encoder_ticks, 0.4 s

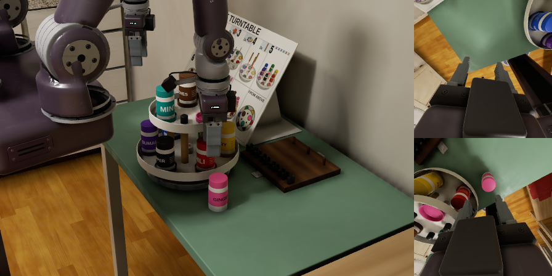R joints 10 27 15 132 7 6 15, 326 -233 154, 0 1 -100, -52 -85 -1, 55. L joints 1 25 15 113 0 26 -44, 411 197 200, 1 0 -100, -67 -74 0, 60. Torso joints 784. Base. Camera -275 -1000 704, 53 69 -48, 79 -61 0
2162,2359,2214,3549,2125,2120,2218,55,2064,2328,2223,3338,2050,2346,1552,60,784,0,0,2048

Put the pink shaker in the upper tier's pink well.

2214,2379,2370,3422,2182,2067,2065,55,2064,2327,2223,3338,2049,2347,1553,60,784,0,0,2048
